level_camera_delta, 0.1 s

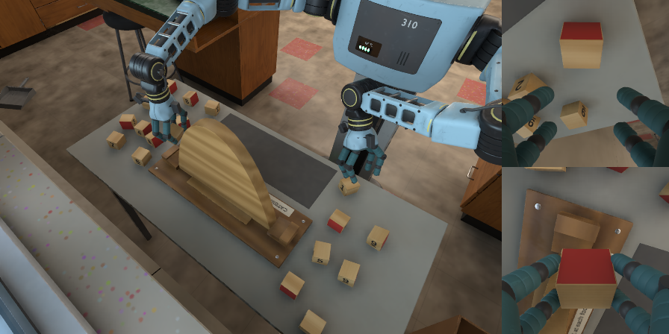R -241 632 623, 7 100 -2, 34 0 94, 40, tips 19 -27 131, 19 29 131, -19 28 131, -19 -28 131. L 302 654 485, 17 88 -45, 94 0 35, 54, tips 19 35 131, 19 -35 131, -19 -35 131, -19 35 131. Base. Camera 1520, -1 79 61, 100 1 0

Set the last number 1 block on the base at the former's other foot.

R493531482497533496485t500508498i500486497m500487497r500512497 L486522532501500501501t500501500i500499500m500499500r500501500
